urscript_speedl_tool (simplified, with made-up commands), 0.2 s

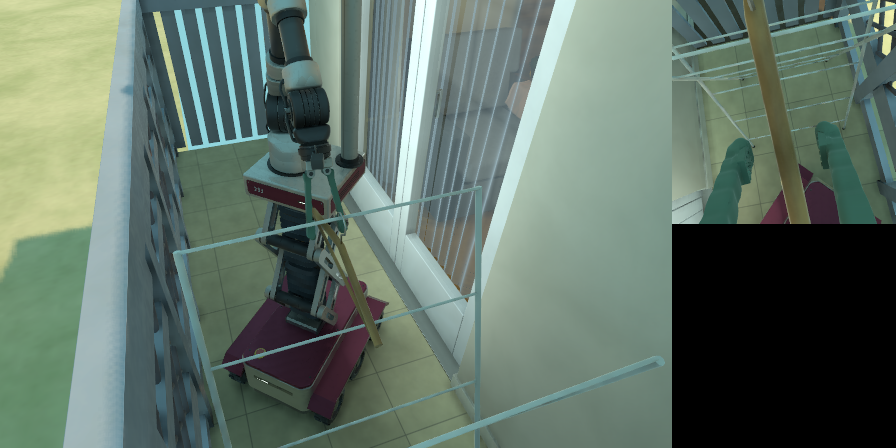R -21 622 735, 14 91 -39, -95 1 -32, 54. Camera 1807, 0 64 77, 100 0 0

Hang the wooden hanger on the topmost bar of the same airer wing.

speedl(in_tool([-0.001, 0.001, -0.002, 0.01, -0.01, 0.00]), a=5)
rq_move(111)
